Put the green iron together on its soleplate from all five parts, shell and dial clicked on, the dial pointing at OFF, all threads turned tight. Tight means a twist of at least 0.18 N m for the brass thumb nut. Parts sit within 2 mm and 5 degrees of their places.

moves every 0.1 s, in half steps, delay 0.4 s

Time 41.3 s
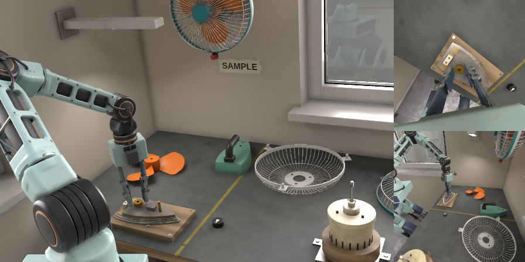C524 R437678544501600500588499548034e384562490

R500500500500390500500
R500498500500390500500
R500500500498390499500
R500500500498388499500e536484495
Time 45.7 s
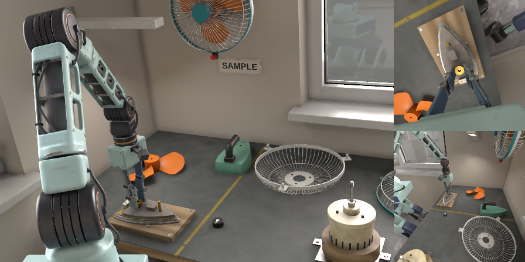C524 R437680543501600500434500425026e421545486

R501500503500614500500
R501500503500612500500
R501500503501610498500e457516505
R501500503501612498500
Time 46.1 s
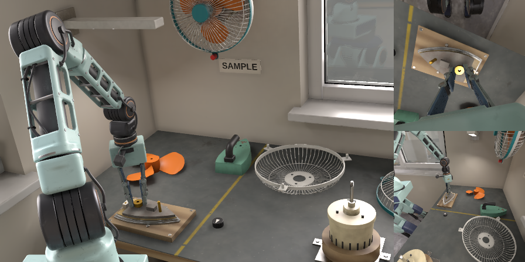C524 R437680543500600500401500486026e414547487

R501500503501612498500
R502500501501612498500e455522504
R502500501501610498500
R502500501501610498500
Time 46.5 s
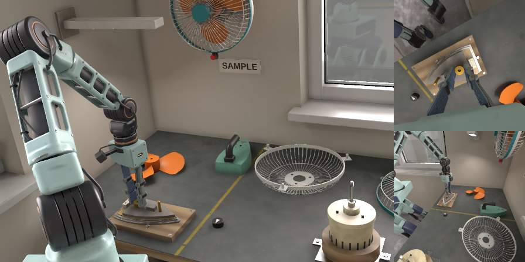C524 R437680544500600500431500572026e406549488

R502500501500614500500e454530508
R502500501500612500500
R502500501501610498500
R502500501499610497500
